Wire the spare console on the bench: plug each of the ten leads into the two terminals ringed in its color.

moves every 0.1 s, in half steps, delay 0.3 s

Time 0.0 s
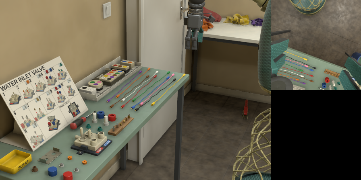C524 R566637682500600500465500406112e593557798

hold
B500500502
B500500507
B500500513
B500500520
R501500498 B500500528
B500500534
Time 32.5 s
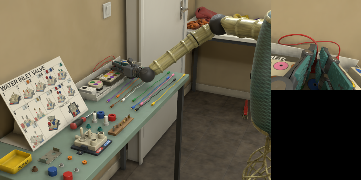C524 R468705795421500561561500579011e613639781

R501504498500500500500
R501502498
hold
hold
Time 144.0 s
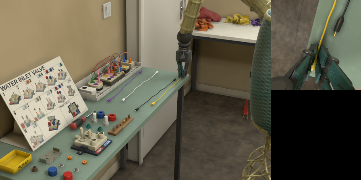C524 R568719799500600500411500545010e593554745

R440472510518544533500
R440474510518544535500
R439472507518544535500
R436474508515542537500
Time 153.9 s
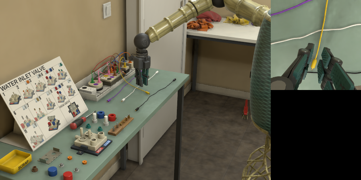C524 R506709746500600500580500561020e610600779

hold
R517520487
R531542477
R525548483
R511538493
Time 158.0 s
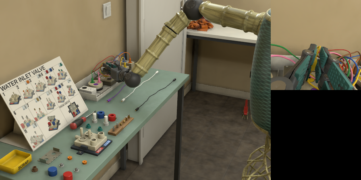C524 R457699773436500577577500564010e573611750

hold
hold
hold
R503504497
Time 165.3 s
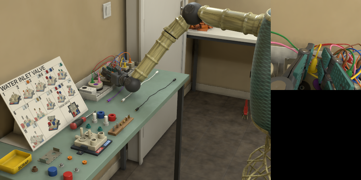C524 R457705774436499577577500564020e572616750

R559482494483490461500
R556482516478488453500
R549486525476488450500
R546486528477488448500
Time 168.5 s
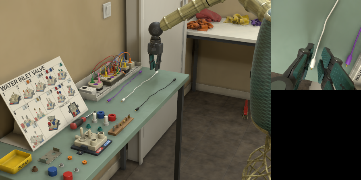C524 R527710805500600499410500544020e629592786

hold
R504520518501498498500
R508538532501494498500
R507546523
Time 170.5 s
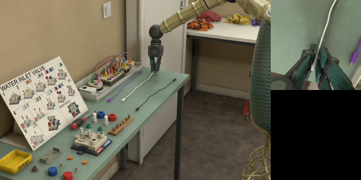C524 R527713810498600501410498544010e630594786

R449474470511538535500e474442470
R454476472509534530500e457434458
R458480474507532530500e448436453
R458482474505530529500e461460466
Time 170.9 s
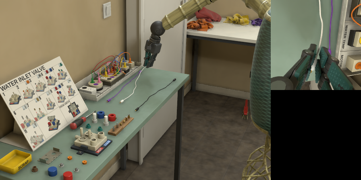C524 R515704803475596513430473566010e630583783

R459486472503526530500e489502496
R457490471500526532500e518546527
R451488469498528537500e530576544
R444488467498530544500
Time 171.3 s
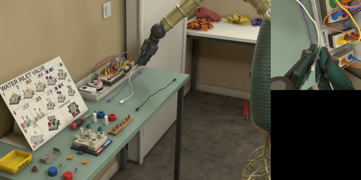C524 R507700798461589525452457577010e621571775

R437486460496528549500
R435490453493526554500
R435494453489524558500
R435498455487520559500
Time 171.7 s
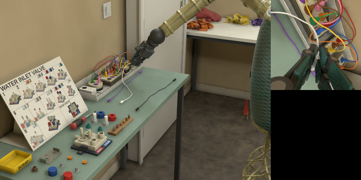C524 R497697792447577534480449584010e624583781

R435498453485518558500
R436500451485516558500
R436502451484514560500
R437504454486514561500
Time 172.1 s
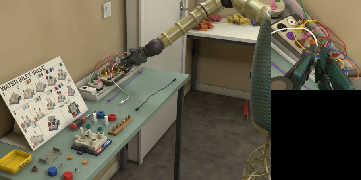C524 R483696782428556542515454588010e624606786

R435508460488514557500
R432512469489510553500
R443516488493504540500
R460520506498500525500
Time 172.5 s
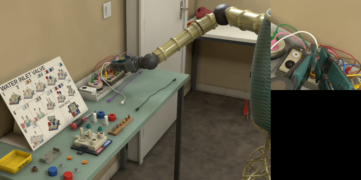C524 R467696770415524546543481588010e617629784

R481512513
hold
R501500504500500500500
hold
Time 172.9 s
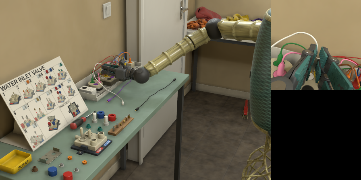C524 R455699767413501549549500587010e607645776

hold
hold
hold
R501500498
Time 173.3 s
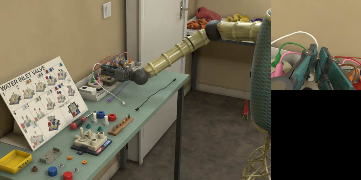C524 R454700768412500548548500588010e606646776

hold
hold
hold
hold
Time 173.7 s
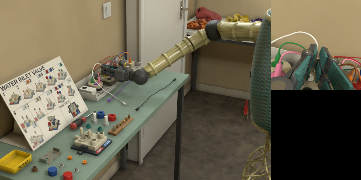C524 R454700768412500548548500588010e606646776

hold
R501506498
R501512496499500502500
R501514496
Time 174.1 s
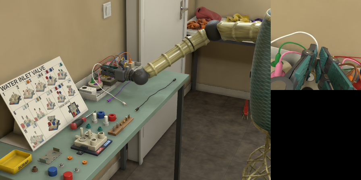C524 R454700768412500548548500588010e606646776

R501514498
R500516500501500498500
R500518500
R501526498497500495500
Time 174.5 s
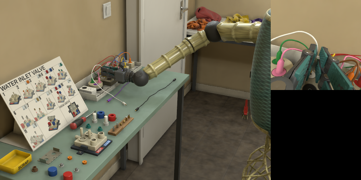C524 R454702767412500548548501588010e606647775

R501532498
R501532498
R501524498
R501512498499500497500
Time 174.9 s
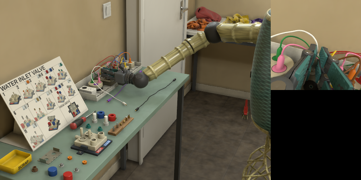C524 R454704767413499548548500587010e605649775

R501502498500500500500
R501500498
hold
hold
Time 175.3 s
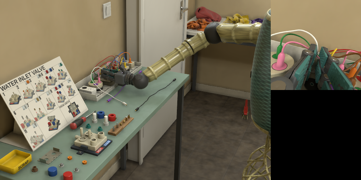C524 R454705767413499549549501587010e605649774

R501500498500500500510
hold
hold
hold
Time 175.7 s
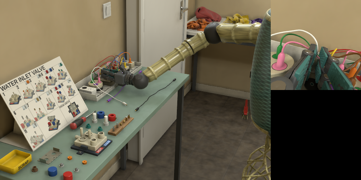C524 R454705767413499549549501587010e605649774

R498498499
hold
hold
hold
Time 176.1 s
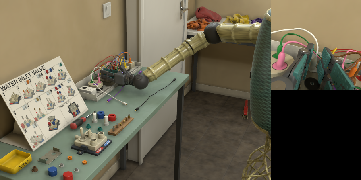C524 R454705767413499549549501587020e605649774

R527494483
R551490468497504497500
R559488456487516489500
R551488447477526482500
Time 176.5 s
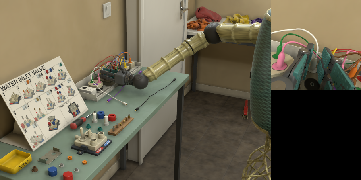C524 R454705767413499549549501587020e605649774

R542492444470532477500
R537494447466536474500
R535496446465538472500
R535496446465538472500
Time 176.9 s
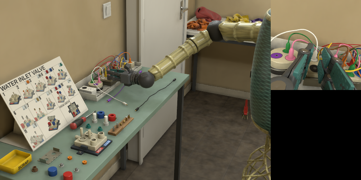C524 R465703759418511557557505582020e609646777

R535496444465538474500
R536496442464538475500
R536498442463538477500e465516472
R537498440461538479500e469522473
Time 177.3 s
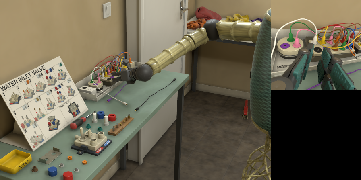C524 R473703748440540569578510562020e603644774

R537500440460538481500
R537500440461538485500
R538502441459540489500e484522480
R540506437459540491500e485504487
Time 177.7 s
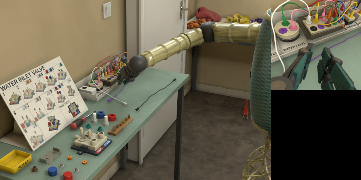C524 R481702735467567567593509537020e596647769

R537506439460540495500e489482496
R535506438460542499500e498476506
R537506439461542502500e509484511
R537508439460542501500
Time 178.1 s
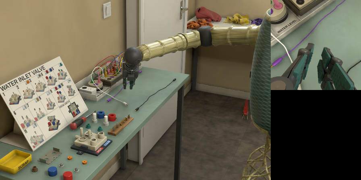C524 R489703723490586550599507507020e593650765

R535510438459542503500
R535516440461540504500
R529522451469532505500
R520526465478524503500
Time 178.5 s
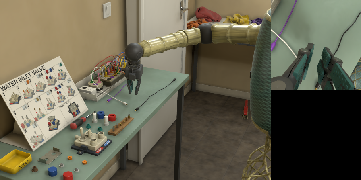C524 R497704709500597525597506476020e594648767

R511520478487514502500
hold
hold
hold
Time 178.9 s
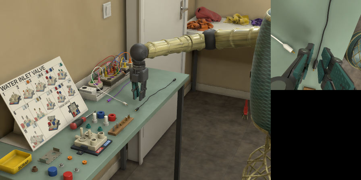C524 R503708699501600502588501453020e600657769

R495520484500490500500
R489542469499484502500
R492546472500486500500e490524484
R497536489500494500500e499520491
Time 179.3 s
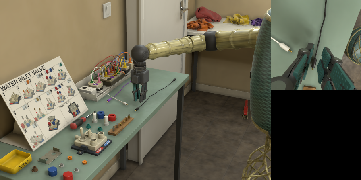C524 R504710698500600500587500451020e601659769

R501520498e503514497
hold
hold
hold
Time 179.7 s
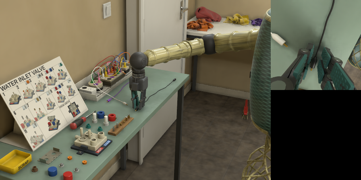C524 R502717694500600500591500458020e599663766

hold
R502500501500500500480
hold
hold
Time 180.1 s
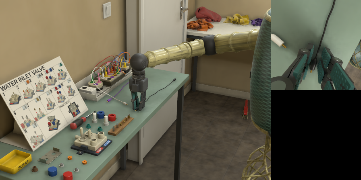C524 R502719694500600500591500458020e599663766

hold
R498494499
R493464502504496501500
R487436506508490501500
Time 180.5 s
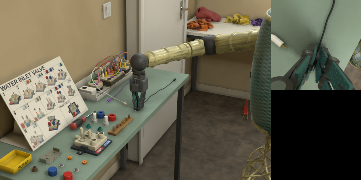C524 R502719694500600500591500458010e599663766

R470432515521478499500
R451448526537466495500
R441462531546460496500e432438463
R441468533545458498500e444442467
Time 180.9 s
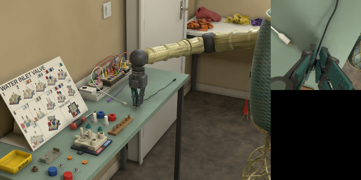C524 R501712695499600502592502462010e597659766

R442470536547458499500e451442469
R439470537546458501500
R436474534547458505500
R434478535546460507500
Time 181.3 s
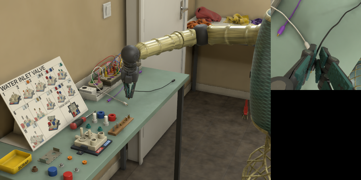C524 R490703701497595530599506489010e585646760

R433482537545460511500
R431486538546458515500
R431492538544458519500
R429496538543460523500
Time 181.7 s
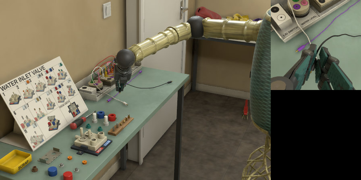C524 R478698708484582555598507518010e577634754

R427500537542460525500
R427502535540460526500
R427504535539460528500
R429504536539460528500
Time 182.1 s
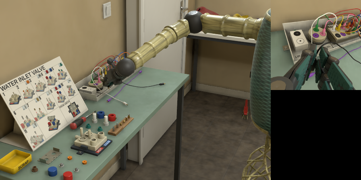C524 R461695717455555570586507551010e574628752

R429508536537462527500
R431514536531466527500
R444520530520476521500
R461522521510486514500
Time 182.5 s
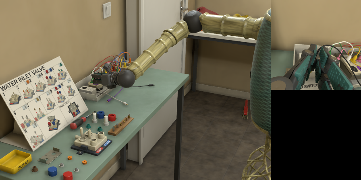C524 R447695724431527567570504571010e573628751

R480514510504494508500
hold
hold
hold
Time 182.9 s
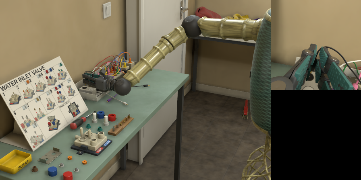C524 R433698731416501554554500584010e572633749

hold
hold
hold
hold
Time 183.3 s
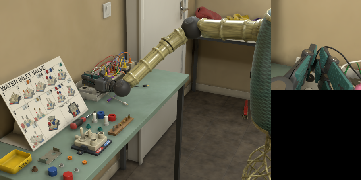C524 R432699732415500553553500585010e572635748

hold
hold
hold
hold
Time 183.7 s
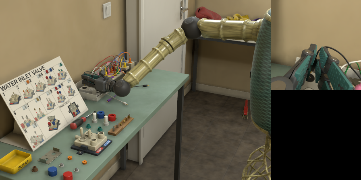C524 R432699732415500553553500585010e571635748

hold
hold
hold
hold
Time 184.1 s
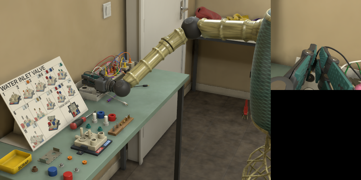C524 R432699732415500553553500585010e571635748

hold
hold
hold
hold
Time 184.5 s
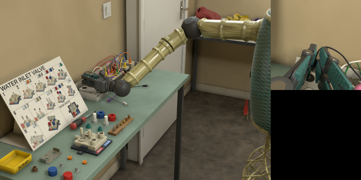C524 R432699732415500553553500585010e571635748

hold
hold
hold
hold
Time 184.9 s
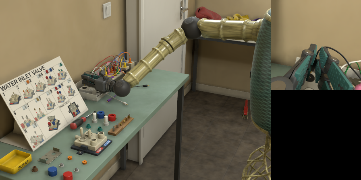C524 R432699732415500553553500585010e571635748

hold
hold
R500508500
R500516500
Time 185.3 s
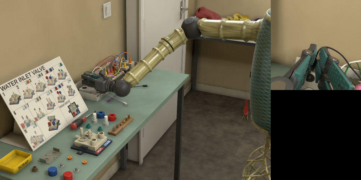C524 R432699732415500553553500585010e571635748

R500518500
R500516500498500499500
R503516499
R503518499499500497500
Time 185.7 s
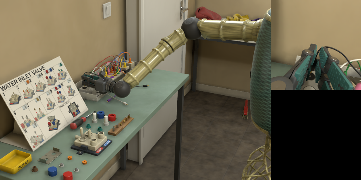C524 R432701732415500553553500585010e571636748

R501528498497500495500
R503534499
R503532499
R503522499
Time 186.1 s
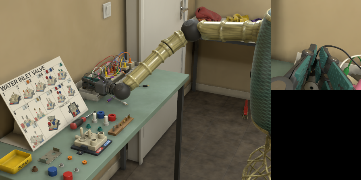C524 R432703732415500553553501585010e571638747

R501512498497500497500
R501502498498500499500
R501500498
hold
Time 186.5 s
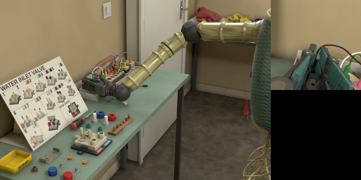C524 R432705732415500553553501585010e571639746

hold
hold
R501500498500498500510
hold
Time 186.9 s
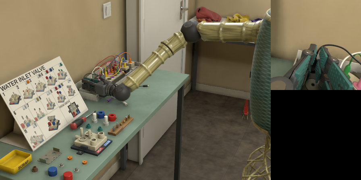C524 R432705732415500553553501585010e571639747

hold
hold
hold
hold
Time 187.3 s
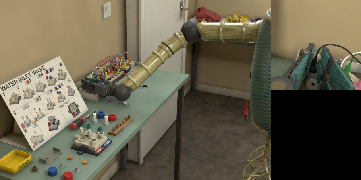C524 R432705732415500552552501585016e571639747

R523484489499500497500
R547468478498500493500
R562466491495498477500
R565478509490498459500
R562488523490498448500
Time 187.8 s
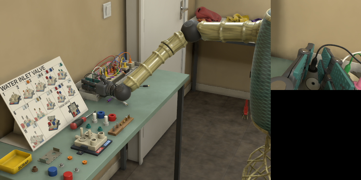C524 R434704731415501552552501585020e572637748

R559494526489496444500
R558496528488496441500
R560496528488496441500
R561496531487494443500
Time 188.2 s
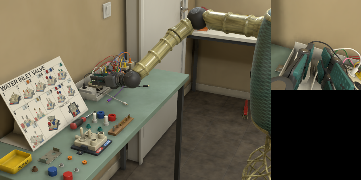C524 R447699732417525551550492586020e581622759

R563500531485492442500
R567502535485490442500
R571504534485488444500e532448513
R575508535482484446500e537470521
